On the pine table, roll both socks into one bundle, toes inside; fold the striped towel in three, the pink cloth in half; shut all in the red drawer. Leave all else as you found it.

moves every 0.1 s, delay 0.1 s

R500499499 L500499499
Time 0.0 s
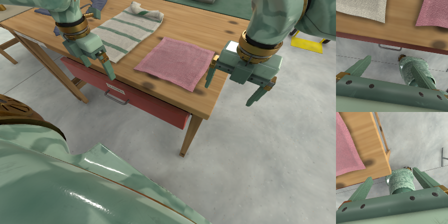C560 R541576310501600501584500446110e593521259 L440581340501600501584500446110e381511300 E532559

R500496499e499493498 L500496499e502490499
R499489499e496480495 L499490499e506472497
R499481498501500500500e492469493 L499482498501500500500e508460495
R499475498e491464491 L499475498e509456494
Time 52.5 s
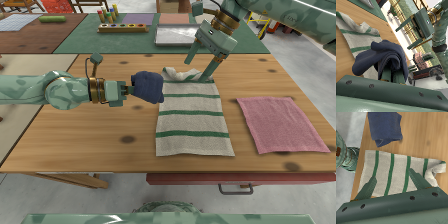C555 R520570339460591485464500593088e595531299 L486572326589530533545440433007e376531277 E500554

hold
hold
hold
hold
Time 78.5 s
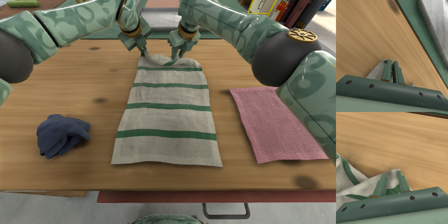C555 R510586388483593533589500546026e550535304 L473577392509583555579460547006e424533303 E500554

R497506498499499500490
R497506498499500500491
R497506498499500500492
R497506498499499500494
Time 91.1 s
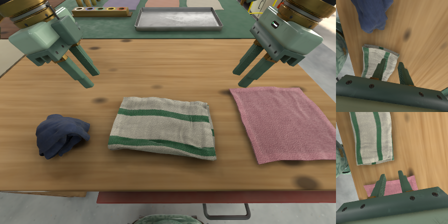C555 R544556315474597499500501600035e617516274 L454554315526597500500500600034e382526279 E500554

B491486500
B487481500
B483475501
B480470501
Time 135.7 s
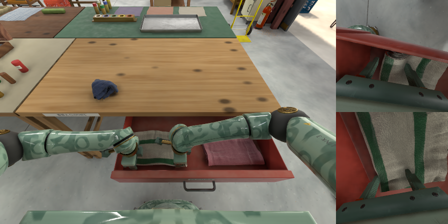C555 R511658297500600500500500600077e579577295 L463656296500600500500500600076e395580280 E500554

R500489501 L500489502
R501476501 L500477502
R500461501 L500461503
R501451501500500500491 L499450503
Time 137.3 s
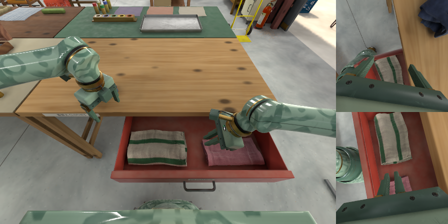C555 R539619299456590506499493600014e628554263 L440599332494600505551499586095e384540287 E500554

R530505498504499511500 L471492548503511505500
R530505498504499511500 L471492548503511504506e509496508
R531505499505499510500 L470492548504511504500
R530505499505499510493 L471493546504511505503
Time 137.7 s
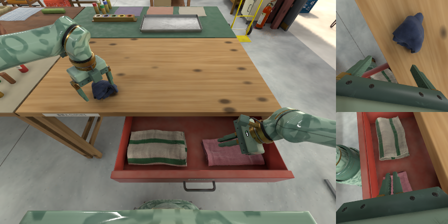C555 R552622298442581510500487599007e635549247 L427595353490599510565499576107e388537291 E500554

R524504500504499508500 L477494538503509504500
R518503500503499505500 L484496527502506503500
R509501499 L491499514
R502500499501500501500 L498500504501501501500
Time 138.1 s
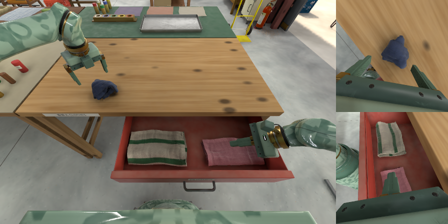C555 R561623298433573513500483598000e636546241 L417593367486598514574500568110e393535294 E500554

L500500500
hold
hold
hold
L500509501500499500500
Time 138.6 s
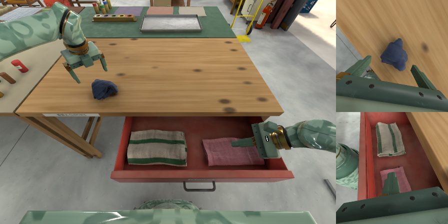C555 R562623297433573514501482598000e637546241 L417593368486598515574500567110e393535294 E500554

L501519503500498500500
L501529504500497500500
L501536505501497500500
L501536504501497500500
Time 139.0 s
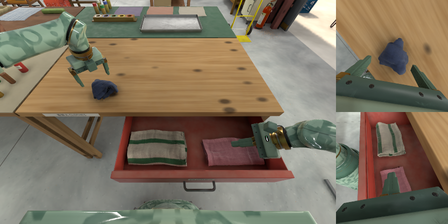C555 R561623297433573514500482598000e636546241 L418603369486598514571500570110e396542296 E500554

L500533502
L500528501500499500500
L500522500500499500463
L500512500
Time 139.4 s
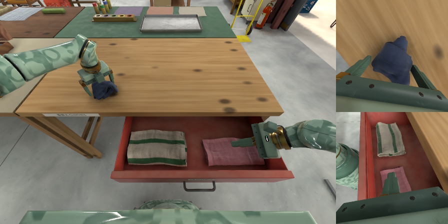C555 R561623297433573514500482598000e637546241 L418617371485598514569500572110e399549297 E500554

L500505500501501500490
L500501500501501500490
L500501499500500500490
L500501499500500500490
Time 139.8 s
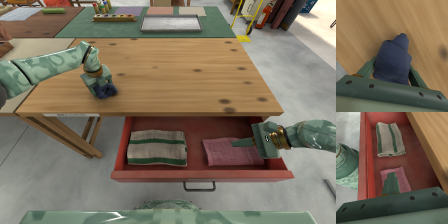C555 R561623298433573514500482598000e637546241 L418619371485598515570500572064e399550297 E500554

L500501499500500500490
L500500499500500500490
L500499500500500500490
L500499500500500500490
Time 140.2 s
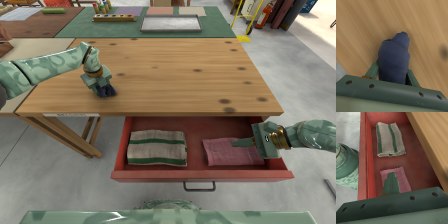C555 R561623297433573514500482598000e637546241 L418620371485598515570500572045e399550297 E500554

L500499500500500500490
L500499499500500500490
L500500499500500500490
L500500500500500500490
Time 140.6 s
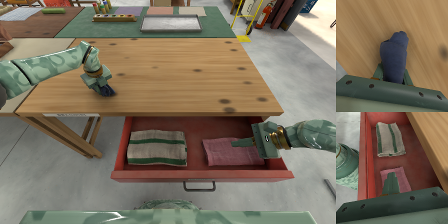C555 R561623297433573514500482598000e637546241 L418619370485598515570500572026e399550297 E500554

L500500500500500500490
L500500500500500500490
L500500499500500500490
L500500499500500500492
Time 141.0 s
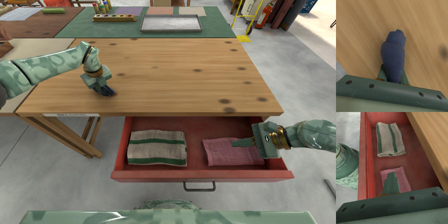C555 R561623298433573514500482598000e637546241 L418619371485598515570500572017e399550297 E500554

L499500500500500500492
L500500500500500500492
L500500499
hold
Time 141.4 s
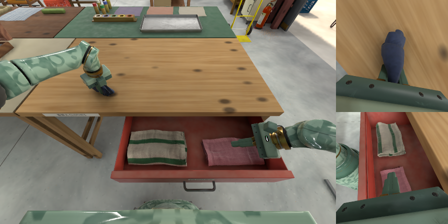C555 R561623297433573514500482598000e637546241 L418619371485598515570499572016e398550297 E500554

L500497499
L501487497
L504474494
L510461490499501500500
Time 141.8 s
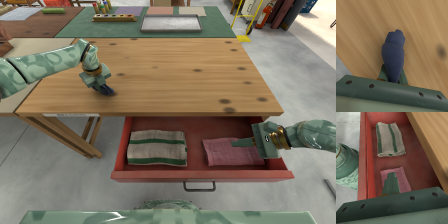C555 R561623297433573513500482598000e637546241 L419614369486598515570499572016e396546296 E500554

L519459485498503500500
L531470479498506500500
L541485475497508499500
L547494474497509499500e507500505
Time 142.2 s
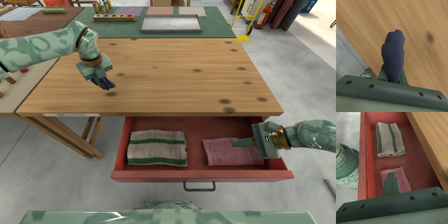C555 R561623298433573514500482598000e637546241 L432601361487598514575500566016e395539296 E500554

L548499473497510499500
L549501473497511499500
L549501473496511499500
L549501473496511499500
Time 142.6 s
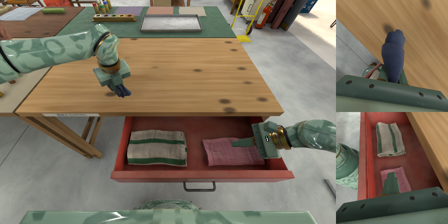C555 R561623297433573514500482598000e637545241 L453601349490599512584502554016e401539299 E500554

L548501474497511499500
L547501474497511498500
L547501474497512498500
L548501473497512498500
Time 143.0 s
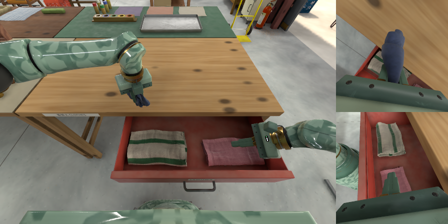C555 R561623297433573514500482598000e637546241 L474602337494599509592502539016e411540304 E500554

L548501473498511499500e532506510
L548500474498511499500e536507509
L548500474497511498500
L548500474497511498500
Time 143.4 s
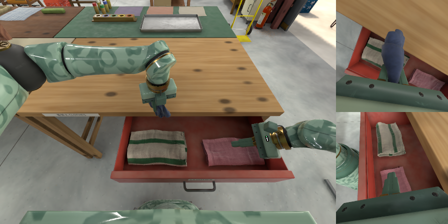C555 R561623297433573514500482598000e637545241 L496602325496600505597502524016e427542308 E500554

L547501474498511498500
L548502473498511498500
L546505474497511499500
L543514475498510499500e540514495
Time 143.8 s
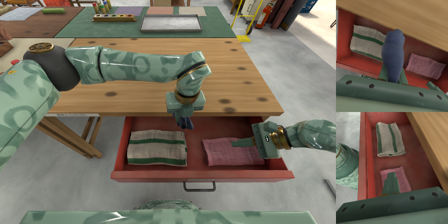C555 R561623297433573514500482598000e636545241 L517604314498600502600502509016e445543308 E500554

L537526478499508498500
L526538483499506498500
L517546487
L511551489
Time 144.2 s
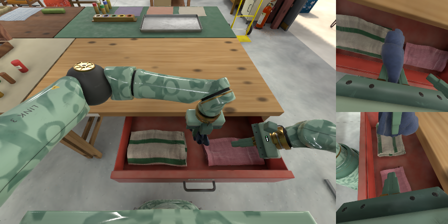C555 R561623297433573514500482598000e636545241 L530619305500600500600500501016e458554305 E500554

L508553491e511535486
L506551492e510534485
L505548493e510530485
L503539496e508523487
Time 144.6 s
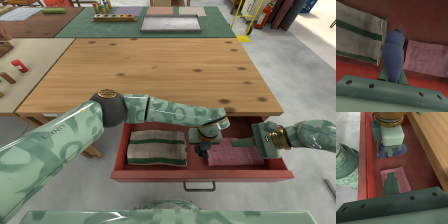C555 R561623297433573513500482598000e636546241 L533642302500600500600500501016e463569298 E500554

L501531498500502500500e505518489
L499526499
L499521500
L500511500
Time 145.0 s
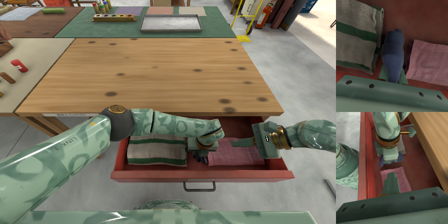C555 R561623297433573514500482598000e637545240 L534654302499600499600501500016e466575294 E500554

hold
hold
hold
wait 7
L500499500500501500510
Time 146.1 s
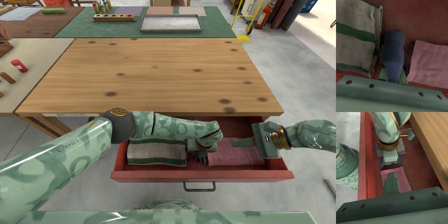C555 R561623297433573514500482598000e636545241 L534655302500600500600500500016e466576293 E500554

L500497500500501500532
L500496500
L499496500500500499524
L499497500
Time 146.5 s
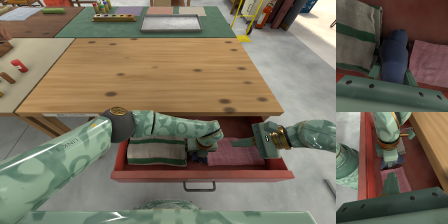C555 R561623297433573514500482598000e636545241 L533653302500600500600500500072e465575294 E500554

L500495499
L501486499
L500475500
L499462500
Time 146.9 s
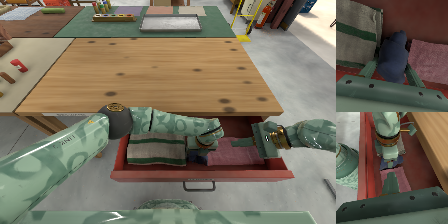C555 R561623297433573514500482598000e636545241 L534647302500600500600500500072e464571296 E500554

L498452500500499501500
L491449502500497501500e487472515
L482452503500495500500e478475515
L470457506500492500500e468477515
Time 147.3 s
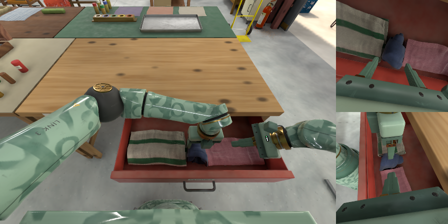C555 R561623297433573514500482598000e636545241 L530626302500600500600500504072e457559303 E500554

L462463508500490501500e461480513
L458467508499489501500
L457469508499488501500
L456468508500488500500
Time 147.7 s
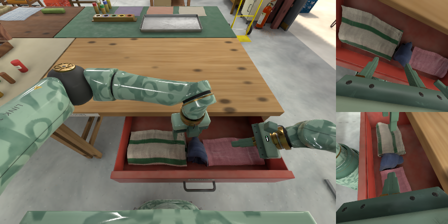C555 R561623297433573514500482598000e637545240 L512611306500600500598500520072e439551308 E500554

L458470508500489500500
L466476506499491501500
L475482504499493501500
L486490502
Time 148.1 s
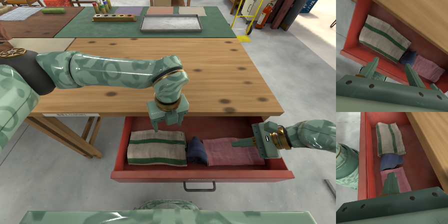C555 R561623297433573514500482598000e637545240 L497600309501600500594499533072e424544307 E500554

hold
hold
hold
hold
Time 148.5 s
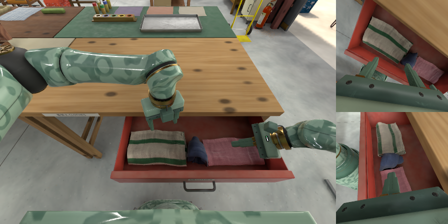C555 R561623297433573514500482598000e637545241 L496599309500600500594500534072e423543307 E500554

hold
hold
Re500504496 L500500500
hold
R500500499499500500500e500504497
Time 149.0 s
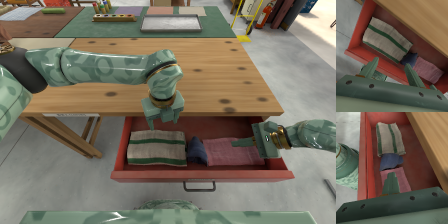C555 R561623297433573513500482598000e636547240 L496599309500600500594500534072e423543307 E500554

Re500506497 Le500504499
hold
Re500505496
hold
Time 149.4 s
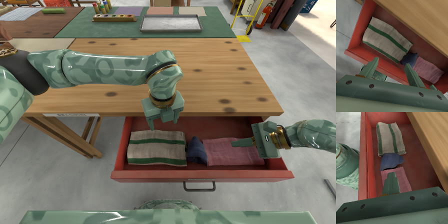C555 R561623298433573513500483599000e636549238 L496599309500600500594500534072e423545307 E500554

Re499508495
Re499510493
Re499510493
Re498512493
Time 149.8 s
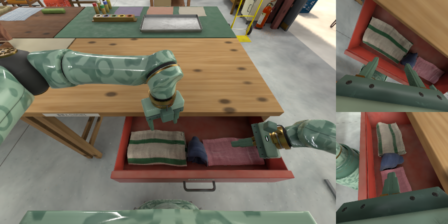C555 R561623297433573513501483599000e636553236 L496599309500600500594500534072e423545307 E500554

R499500496502500500500e499506492
R496501486505500500500
R493502475509500500500
R490503465513500499500
